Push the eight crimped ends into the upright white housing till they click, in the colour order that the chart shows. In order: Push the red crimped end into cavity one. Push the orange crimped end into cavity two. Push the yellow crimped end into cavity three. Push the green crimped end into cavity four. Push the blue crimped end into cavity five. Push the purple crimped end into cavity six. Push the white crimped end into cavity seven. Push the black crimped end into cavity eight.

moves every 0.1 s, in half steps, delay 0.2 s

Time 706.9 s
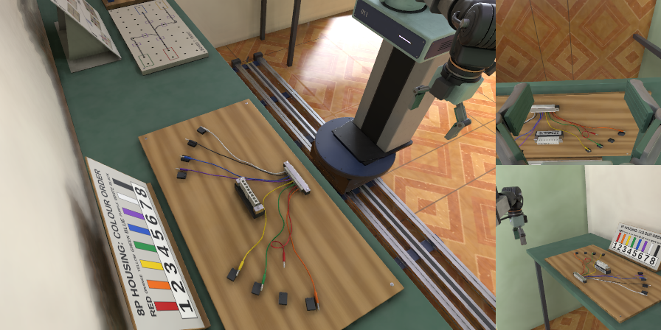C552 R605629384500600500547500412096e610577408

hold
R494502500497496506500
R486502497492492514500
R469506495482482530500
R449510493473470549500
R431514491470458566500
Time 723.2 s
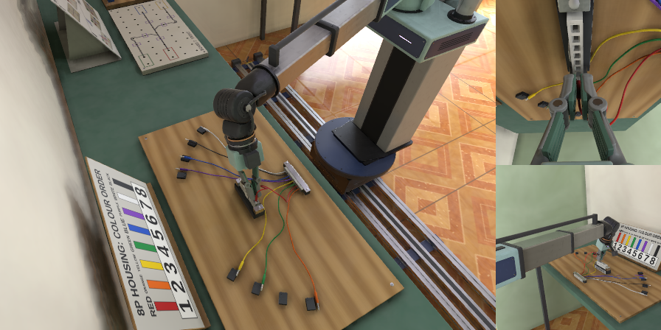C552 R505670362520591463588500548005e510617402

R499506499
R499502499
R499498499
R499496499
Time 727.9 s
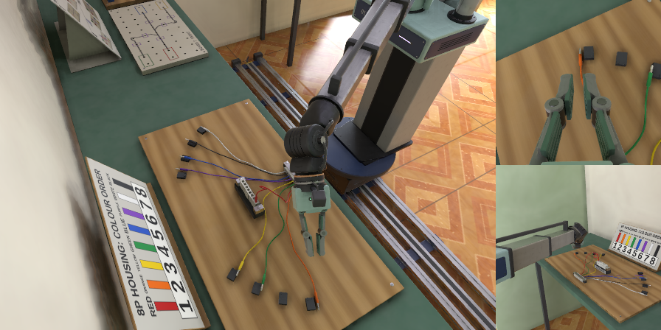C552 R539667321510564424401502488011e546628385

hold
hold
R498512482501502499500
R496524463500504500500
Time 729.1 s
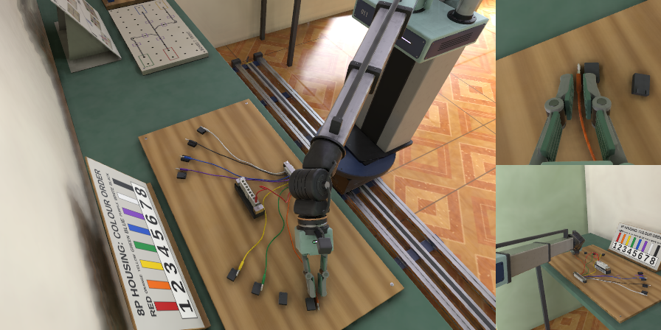C552 R539682307507564424400500490011e547640372

hold
R500500500500500500489
hold
hold
hold
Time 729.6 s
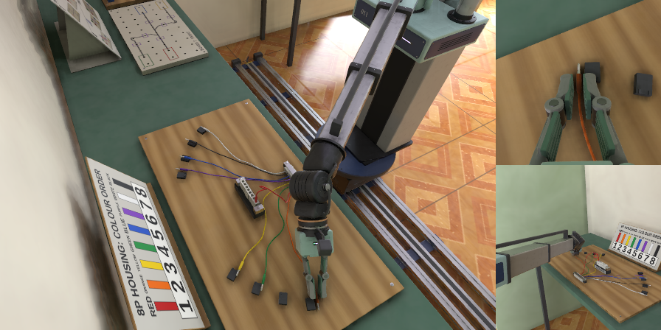C552 R539682307507564424400500491009e547641372

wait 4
R500492500
R499478501500502497500
R494450506500506492500
R489422514502512483500
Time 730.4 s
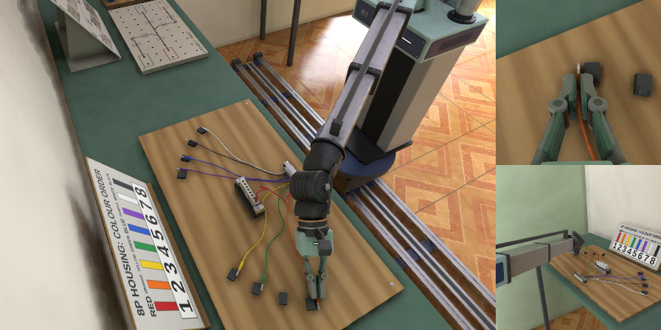C552 R539682307507564424400500491005e547640372

R476400527506524467500
R467392540510536449500
R457400550513548435500
R453414557514556428500
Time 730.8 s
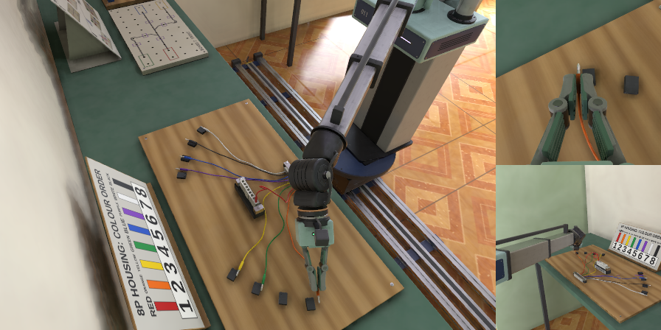C552 R536667310509565425401516503005e543626375

R449430562516560426500
R449444565518560426500
R449454565521560426500
R450462566521562426500
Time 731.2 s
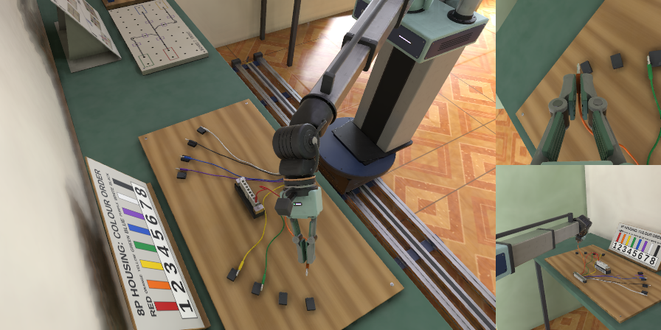C552 R528654320513568428423552536005e534613382

R450468569523562427500
R452474570523562427500
R452478573524564429500
R453480574526564430500
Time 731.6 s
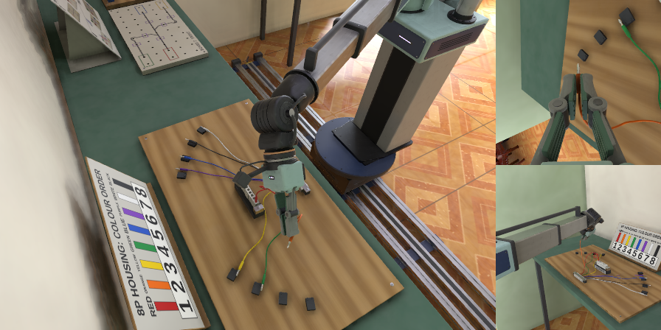C552 R520648330516571432461568562005e525607390

R453484577527564432500
R455490576527564432500
R453496577528564433500
R456502577528566433500
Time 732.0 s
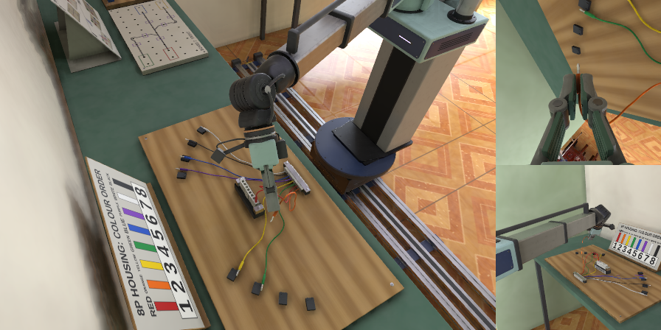C552 R511645344522574436521560577005e515603399

R458514579531566433500
R462528577533566434500
R470552568530562440500
R481572557527554449500
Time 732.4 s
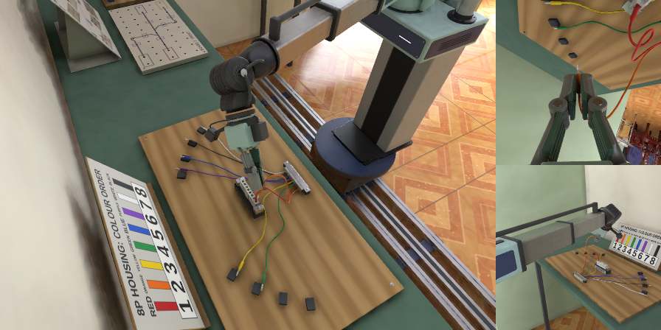C552 R505646355526575440563534570005e506603409

R495584537520538461500
R505582515514524477500
R507562504
R507540498503506497500
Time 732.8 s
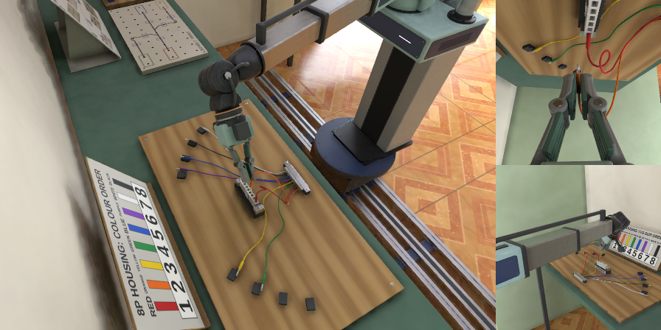C552 R502659364531576443587502550005e502614414

R504518499501502499500
hold
hold
R500500500
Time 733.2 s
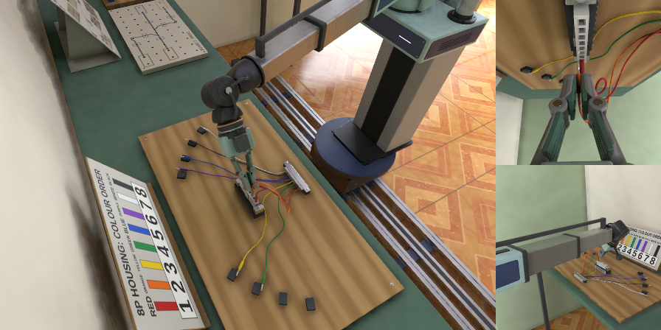C552 R503664364531576443588500548005e503619413

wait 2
R501502501
R503506503
R507510504
R506512503
R504514501
